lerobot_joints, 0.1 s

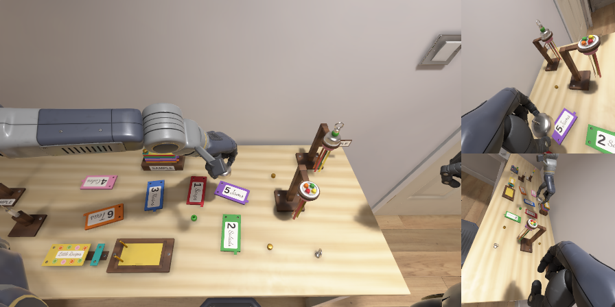R joints 96 81 -62 85 116 -106 -67, 328 -448 295, 0 0 -100, 42 91 0, 6, tips 18 32 106, 18 62 108, 7 43 74, -10 40 66, -21 39 60. L joints 36 101 -99 111 73 -47 41, 443 20 206, 0 0 -100, -71 70 0, 23, tips 15 -21 124, 14 -72 125, 7 -45 63, -11 -43 56, -22 -42 51. Torso joints 560. Base. Head 0 49. Camera 110 -1 657, 65 0 -76, 0 -100 0
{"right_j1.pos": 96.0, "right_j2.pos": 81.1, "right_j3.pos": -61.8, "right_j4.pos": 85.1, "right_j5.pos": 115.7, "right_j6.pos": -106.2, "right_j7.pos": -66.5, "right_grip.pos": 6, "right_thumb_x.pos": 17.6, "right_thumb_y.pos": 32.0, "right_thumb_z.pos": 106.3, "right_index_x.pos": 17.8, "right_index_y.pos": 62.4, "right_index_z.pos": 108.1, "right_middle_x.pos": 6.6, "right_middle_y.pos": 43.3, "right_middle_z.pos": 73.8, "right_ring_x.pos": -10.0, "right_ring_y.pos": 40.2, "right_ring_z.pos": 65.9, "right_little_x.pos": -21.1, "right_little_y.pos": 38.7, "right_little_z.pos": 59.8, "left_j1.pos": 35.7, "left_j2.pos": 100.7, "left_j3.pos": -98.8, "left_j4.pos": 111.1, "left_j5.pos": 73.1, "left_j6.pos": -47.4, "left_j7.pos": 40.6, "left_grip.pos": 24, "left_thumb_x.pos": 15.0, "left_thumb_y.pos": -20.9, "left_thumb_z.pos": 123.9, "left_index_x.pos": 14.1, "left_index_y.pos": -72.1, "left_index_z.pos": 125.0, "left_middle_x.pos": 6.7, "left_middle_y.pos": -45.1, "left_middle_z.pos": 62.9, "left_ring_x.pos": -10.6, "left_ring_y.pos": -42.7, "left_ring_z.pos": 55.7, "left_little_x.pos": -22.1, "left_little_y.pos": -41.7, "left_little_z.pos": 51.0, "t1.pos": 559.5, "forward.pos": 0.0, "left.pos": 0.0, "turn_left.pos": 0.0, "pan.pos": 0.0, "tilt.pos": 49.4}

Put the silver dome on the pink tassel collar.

{"right_j1.pos": 96.0, "right_j2.pos": 81.1, "right_j3.pos": -61.8, "right_j4.pos": 85.0, "right_j5.pos": 115.8, "right_j6.pos": -106.3, "right_j7.pos": -66.5, "right_grip.pos": 6, "right_thumb_x.pos": 17.6, "right_thumb_y.pos": 32.1, "right_thumb_z.pos": 106.3, "right_index_x.pos": 17.7, "right_index_y.pos": 62.2, "right_index_z.pos": 108.0, "right_middle_x.pos": 6.5, "right_middle_y.pos": 43.4, "right_middle_z.pos": 74.0, "right_ring_x.pos": -10.1, "right_ring_y.pos": 40.2, "right_ring_z.pos": 65.8, "right_little_x.pos": -20.7, "right_little_y.pos": 38.7, "right_little_z.pos": 59.8, "left_j1.pos": 26.9, "left_j2.pos": 101.5, "left_j3.pos": -97.0, "left_j4.pos": 108.0, "left_j5.pos": 76.2, "left_j6.pos": -48.4, "left_j7.pos": 39.0, "left_grip.pos": 8, "left_thumb_x.pos": 16.8, "left_thumb_y.pos": -48.9, "left_thumb_z.pos": 115.1, "left_index_x.pos": 18.8, "left_index_y.pos": -44.2, "left_index_z.pos": 116.1, "left_middle_x.pos": 6.7, "left_middle_y.pos": -45.2, "left_middle_z.pos": 62.9, "left_ring_x.pos": -10.8, "left_ring_y.pos": -43.0, "left_ring_z.pos": 55.3, "left_little_x.pos": -21.4, "left_little_y.pos": -40.8, "left_little_z.pos": 51.8, "t1.pos": 559.3, "forward.pos": 0.0, "left.pos": 0.0, "turn_left.pos": 0.0, "pan.pos": 0.1, "tilt.pos": 49.4}
